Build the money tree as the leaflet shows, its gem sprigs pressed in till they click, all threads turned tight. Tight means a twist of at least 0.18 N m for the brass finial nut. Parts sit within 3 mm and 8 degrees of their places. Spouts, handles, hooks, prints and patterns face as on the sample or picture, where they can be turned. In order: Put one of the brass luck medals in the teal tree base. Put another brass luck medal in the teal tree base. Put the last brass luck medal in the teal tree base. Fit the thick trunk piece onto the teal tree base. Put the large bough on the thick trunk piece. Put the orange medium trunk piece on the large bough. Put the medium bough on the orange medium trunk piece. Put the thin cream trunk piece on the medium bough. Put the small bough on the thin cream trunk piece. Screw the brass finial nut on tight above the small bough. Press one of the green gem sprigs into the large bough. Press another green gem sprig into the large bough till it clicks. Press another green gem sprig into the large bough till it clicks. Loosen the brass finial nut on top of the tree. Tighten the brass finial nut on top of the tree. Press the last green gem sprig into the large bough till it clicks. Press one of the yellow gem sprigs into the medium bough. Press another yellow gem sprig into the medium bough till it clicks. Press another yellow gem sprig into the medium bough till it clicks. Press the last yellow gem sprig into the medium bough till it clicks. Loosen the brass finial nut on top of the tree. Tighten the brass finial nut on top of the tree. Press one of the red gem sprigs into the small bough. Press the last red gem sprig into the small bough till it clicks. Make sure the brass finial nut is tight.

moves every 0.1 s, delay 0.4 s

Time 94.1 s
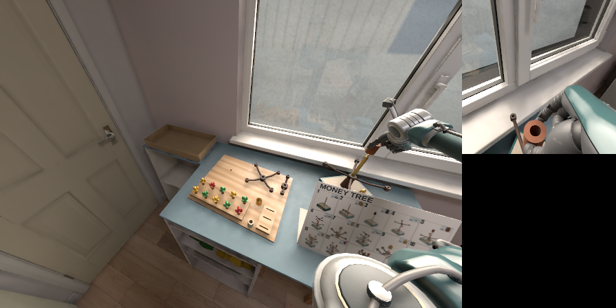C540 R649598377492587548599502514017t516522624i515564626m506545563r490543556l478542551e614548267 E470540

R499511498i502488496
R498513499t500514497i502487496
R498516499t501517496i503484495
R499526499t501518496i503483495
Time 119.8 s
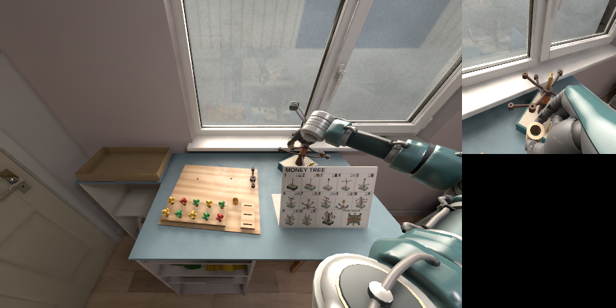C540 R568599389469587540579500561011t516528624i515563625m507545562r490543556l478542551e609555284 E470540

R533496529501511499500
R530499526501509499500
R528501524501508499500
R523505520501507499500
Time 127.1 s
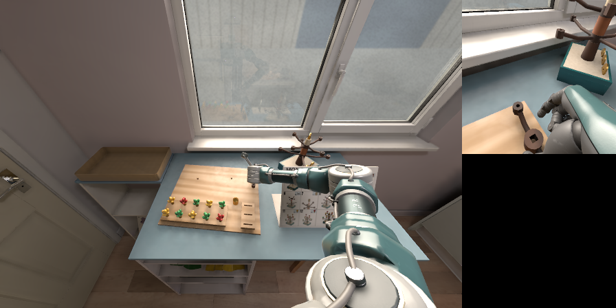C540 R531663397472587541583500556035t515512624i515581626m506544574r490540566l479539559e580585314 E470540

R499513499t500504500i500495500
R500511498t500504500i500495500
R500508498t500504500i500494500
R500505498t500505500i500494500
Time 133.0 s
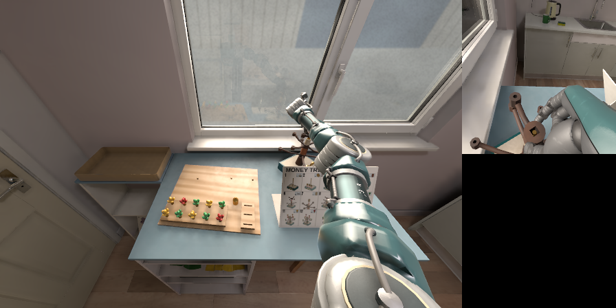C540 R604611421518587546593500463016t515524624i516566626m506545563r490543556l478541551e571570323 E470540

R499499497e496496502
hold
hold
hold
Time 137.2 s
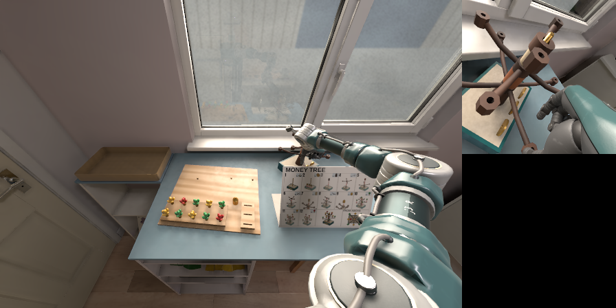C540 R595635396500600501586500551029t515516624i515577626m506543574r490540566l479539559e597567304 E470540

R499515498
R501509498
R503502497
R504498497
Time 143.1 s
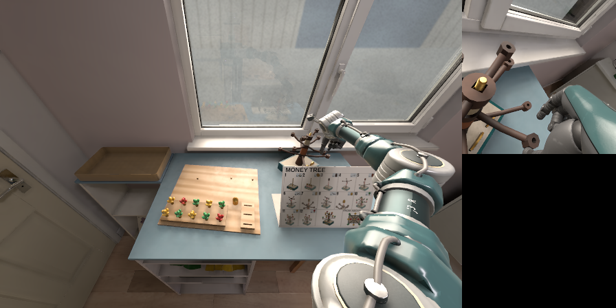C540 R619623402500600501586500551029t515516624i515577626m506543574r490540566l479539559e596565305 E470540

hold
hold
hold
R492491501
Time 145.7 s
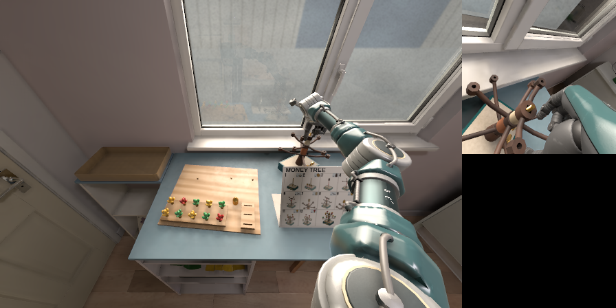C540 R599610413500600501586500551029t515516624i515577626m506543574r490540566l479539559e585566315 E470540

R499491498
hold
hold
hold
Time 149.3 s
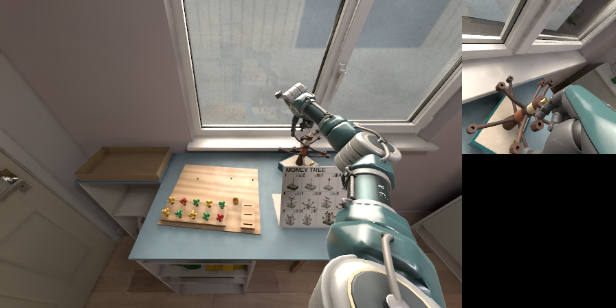C540 R581602413500600501586500551029t515516624i515577626m506543574r490540566l479539559e581564318 E470540

B493480515
B491473519
B489468522
B488464525
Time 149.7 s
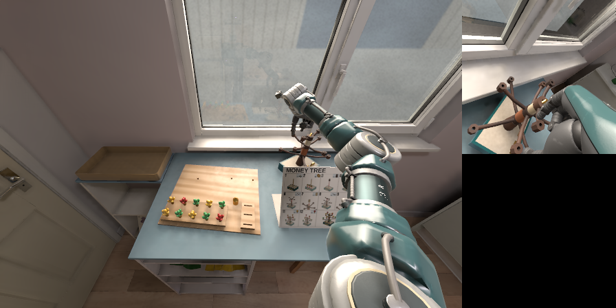C540 R582602413500600501586499551029t515516624i515577626m506543574r490540566l479539559e581564318 E470540

B488461528
B488459530
B487458530
B487459530
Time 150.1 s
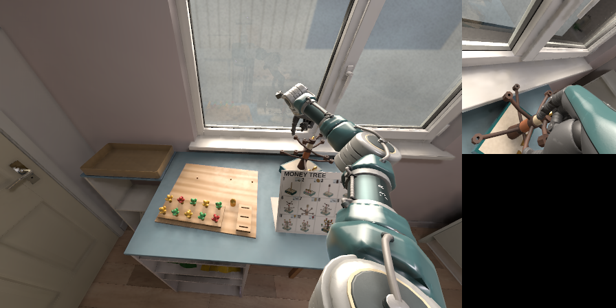C540 R582602413500600501586500551029t515516624i515577626m506543574r490540566l479539559e580564317 E470540

B488461528
B489464526
B489468523
B491473520
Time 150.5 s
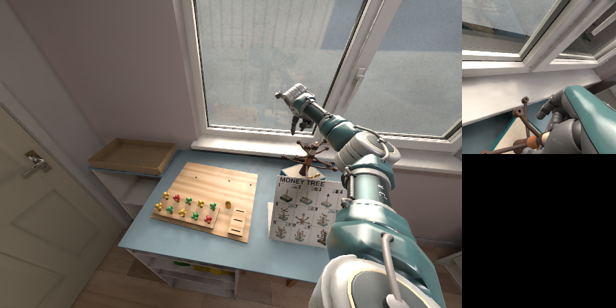C540 R581602413500600501586500551029t515516624i515577626m506543574r490540566l479539559e579564317 E470540

B493479516
B495485511
B497492506
hold
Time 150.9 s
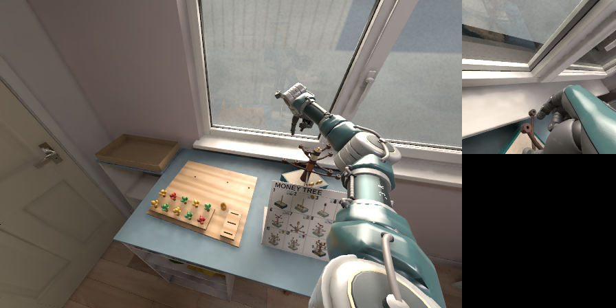C540 R581602413500600500586500551029t515516624i515577626m506543574r490540566l479539559e579564317 E470540

hold
hold
Rt500497500i501504500m500500503
Rt500489501i503513501m499502518
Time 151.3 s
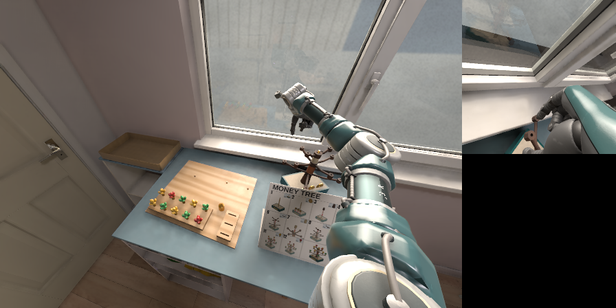C540 R581602413500600501586500551029t515516624i515577626m506543574r490540566l479539559e580564318 E470540

Rt500479501i505519501m498522541
Rt500476499i506523499m499547547
Rt500482497i506517497m501553531
Rm502542511
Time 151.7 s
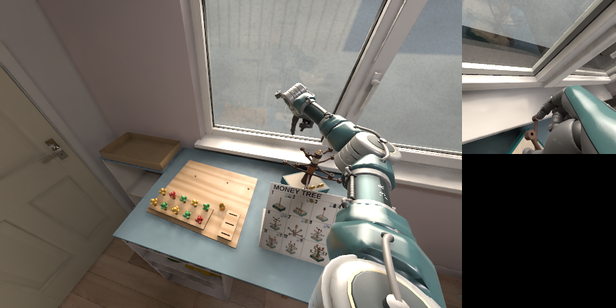C540 R581602413500600501586499551031t515515624i515579626m506543576r490540566l479539559e581564318 E470540

Rt500496499m502523500
Ri501501500
hold
hold
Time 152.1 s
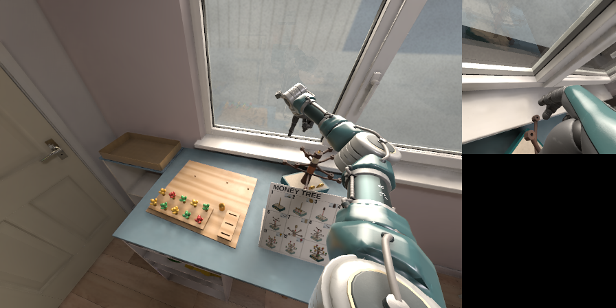C540 R581602413500600501586500551086t515492624i521602625m505583625r490540566l479539559e581564318 E470540

R491503492500498500500t500502500i500495501m500497500
R481508486500495500500t500507501i500489501m500491500
R472512480500492500500t500512501i500488501m500487500
R466515476500490500500t500516501i500488500m500487500
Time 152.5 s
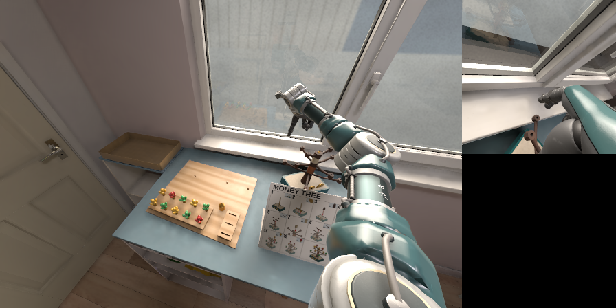C540 R581602413500600501586500551096t515488623i524606624m507606625r490540566l479539559e581564318 E470540

R461518473500488500500t500514500i500488500m500487500
R458519472500486501500t500513500i500488500m500488500
R458520471500485501500t500504500i500499500m500499500
R458520471499485501500t501515500i500494500m500494500r500500499l500500499
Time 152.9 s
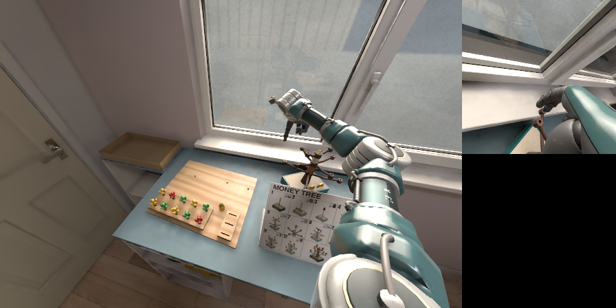C540 R572606407501600501581499558083t515497624i524594625m507595625r490540566l479539559e584565315 E470540

R458520471499485500500t500502500i500498500m500498500r499500500l500500501
R457520471499484500500t500504500i500495500m500495500e502501498
R457520471500483501500t500504500i500497500m500497500l500500501
R458519471500484501500t501520497i499490499m499491499r500500498l500500498
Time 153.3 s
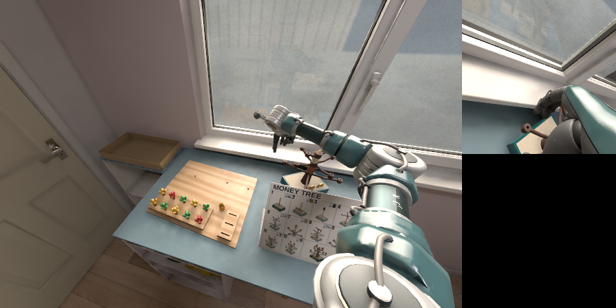C540 R557614397500600501569499572059t515510624i524583625m507584625r490540566l479539559e590567311 E470540

R458521470499484500500t500501500i500498500m500499500r501500500l500500499
R458521471499483500500t499494500i500501500m500500501l501500500
R458521472500483501500t499488501m500503501r500500501l500500501
R458521471500484501500
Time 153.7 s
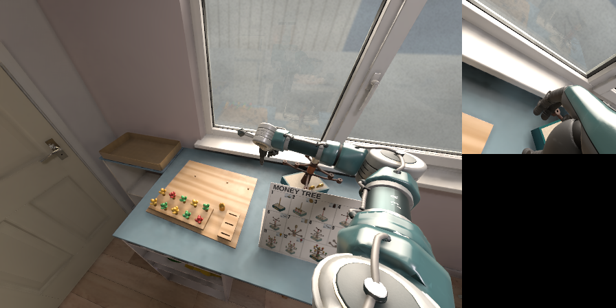C540 R536624384500600501547499588047t515517624i524579626m507580625r490540566l479539560e591569310 E470540

R458522471500485500500e486511509
R459523472500485500500
R459523472500485500500
R460525472499485500500
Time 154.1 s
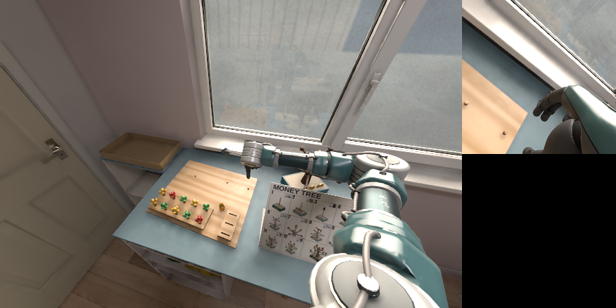C540 R520632373500600501527499596046t515517624i523578625m506579626r490540566l479539559e588573312 E470540

R462528473499486500500
R465529476500488501500
R476527482500491501500e485513504
R487523489500494500500
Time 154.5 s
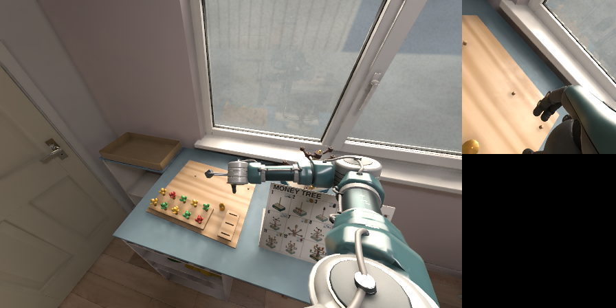C540 R502642362500600501505499600049t515515624i523578625m506579626r490540566l478539559e581579316 E470540

R495512496
hold
hold
hold
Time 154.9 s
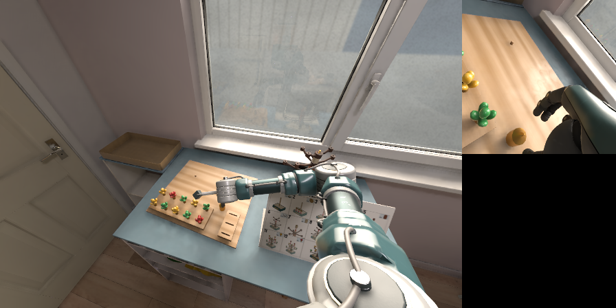C540 R488656352500600500486500599049t515515624i523578625m506579626r490540566l478539559e573587319 E470540

hold
hold
R500500500
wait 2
R500499499
hold
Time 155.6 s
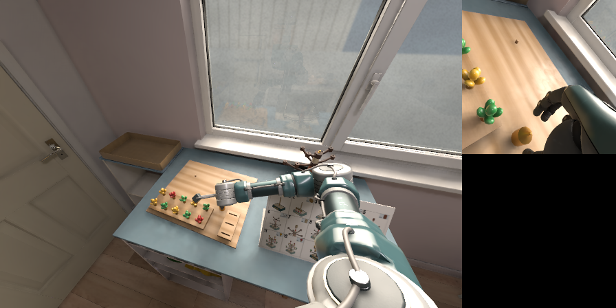C540 R487658351500600500484500599049t515515624i523578625m506579626r490540566l478539559e571588319 E470540

R500500499t500504500i500497500m500497500
R500506498t500506500i500495500m500495500
R500512498m500494500
R500517498t500504500i500495500m500494500
R500519498501499500500t500504500i500495500m500494500
R500516498i500495500m500494500
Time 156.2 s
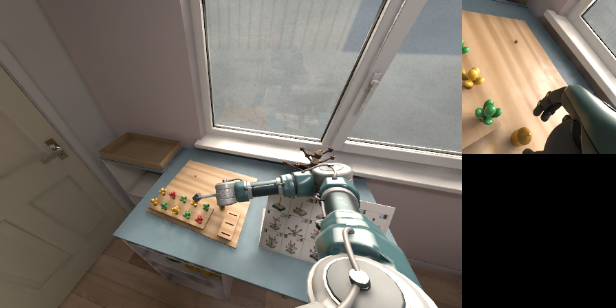C540 R487658352500600500484500599049t515515624i523578625m506579626r490540566l478539559e572588319 E470540

R500512498t500504500i500495500m500494500
R500507499t500504500i500495500m500494500
R499504498t500504500i500495500m500500499
Rt500504500i500495500
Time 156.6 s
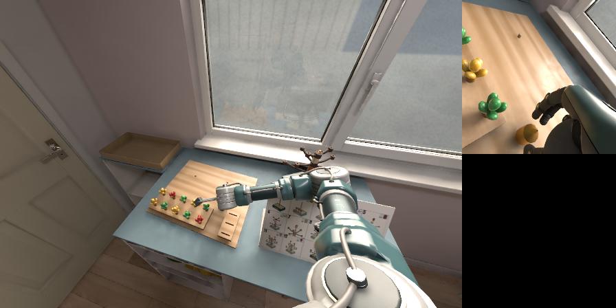C540 R487665352500600500484500599035t515522624i523572625m506571626r490540566l478539559e571591318 E470540

Rt500501500i500499500m500498500
R500500499t501506499i500497499m500495499r500500499
Rt501510497i499495498m500492498r500500497l501500497
Rt501509498i499496499m500495499
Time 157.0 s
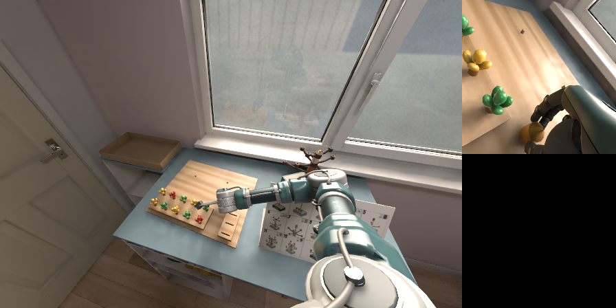C540 R487669352500600501484499599025t515525624i524566626m506565626r490540566l478539559e570593317 E470540

Rt501510498i499496499m500495499r500500497
R500494498500501500500t501513497i499494498m500494498r500500497l501501498
R501484499500502500500t501514496l501501498
R505470501500505500500t501515496i499492498m500492497r500500497l500501498
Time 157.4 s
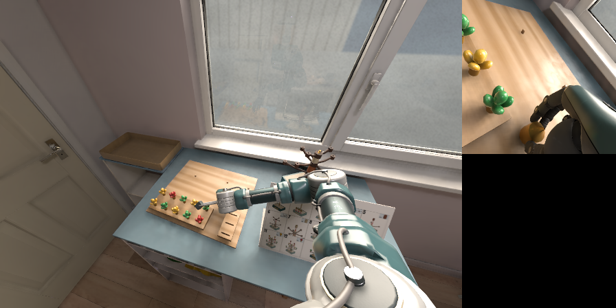C540 R487669352500600501484499599023t515526624i524565625m506564625r490540565l478539559e570593318 E470540

R512459503500508500500r500500497l500500498e513479502
R520454506501510500500t501516496i499491498m500491497l500500498
R528456508500511500500t502518495r500501497l500501498
R533459509500512500500t502521494i499490497m499490496l500501498
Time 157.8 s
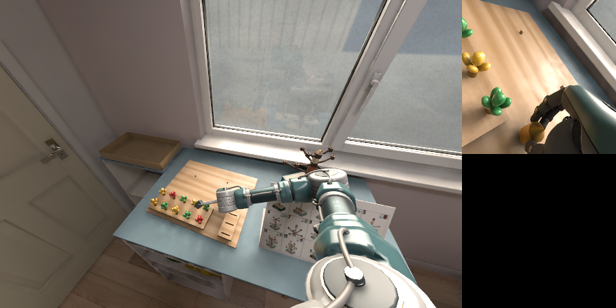C540 R488666352500600500485500599023t515527624i523565625m506564625r490540561l479540555e571592317 E470540

R536462510500512500500
R538465511500513500500i498490497r500501499l500501499
R540467511500513499500t502520494m500490496
R541469511500513499500
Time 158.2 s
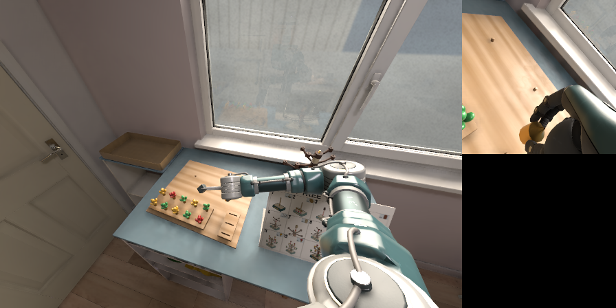C540 R495651354500600501497499600022t515527624i524564625m507564625r490540559l479540553e578583317 E470540

R542470512500514500500r499501499
R543471512500514500500
R543472512500514499500
R543473512500514499500
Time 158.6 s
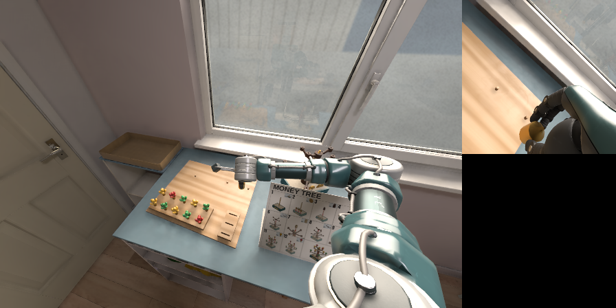C540 R513633359500600501518499598021t515527624i524564625m506564625r490541557l478542551e588574311 E470540

R544474513500514500500
R545474513500514500500
R545474512501514499500
R545475512501514499500
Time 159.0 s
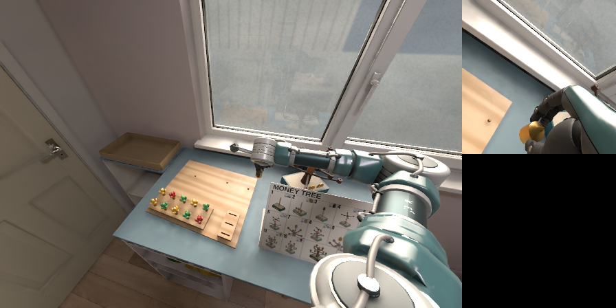C540 R532621365500600500538500592022t515527624i524564625m506564625r490542556l478542551e597566304 E470540

R545476512500513500500
R545477512500513500500
R546478512500513499500
R547480513501513499500
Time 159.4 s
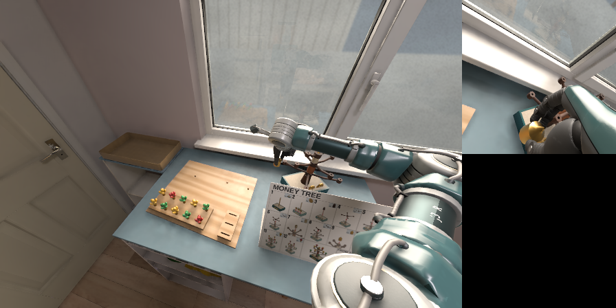C540 R549612370500600500555500584022t515527624i524564625m506564625r490542556l478542551e602561297 E470540

R547482513501512499500
R547486513500511499500
R548493512500511500500
R539504509501509500500
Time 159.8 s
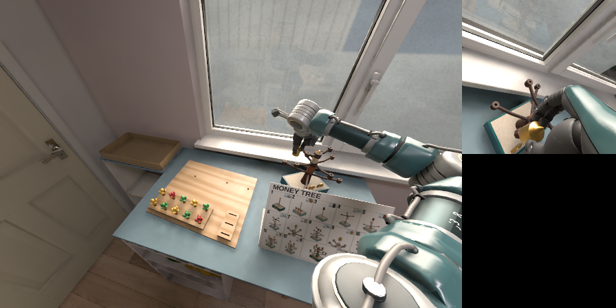C540 R572601377500600500572500569022t515527624i524564625m506564625r489542556l478542551e605558293 E470540

R522514504501506499500
R508514501501503499500
R501506499
hold
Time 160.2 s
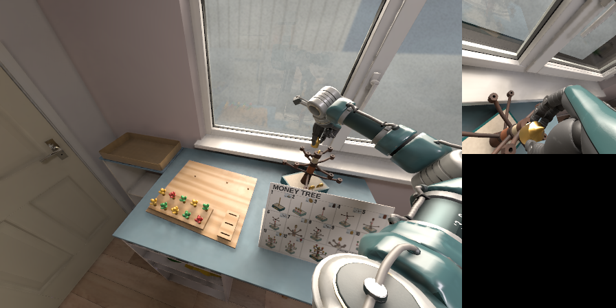C540 R590596383500600500582500558022t515527624i524564625m506564625r489542556l478542551e605557293 E470540

hold
hold
R501502498
R502504498
